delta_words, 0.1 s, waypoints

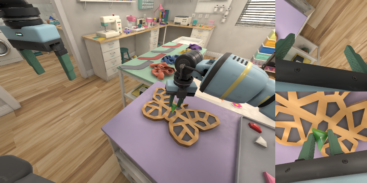R 175 359 332, 1 100 -1, 99 -1 -12, 28. L -248 155 271, 0 100 0, -96 0 27, 110. Base. Head 16 40. Camera 441, 0 65 76, 100 0 0

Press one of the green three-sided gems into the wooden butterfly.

R left 25 down 16 away 18 cw 5 close 8 L right 0 tipaway 0 B500500500
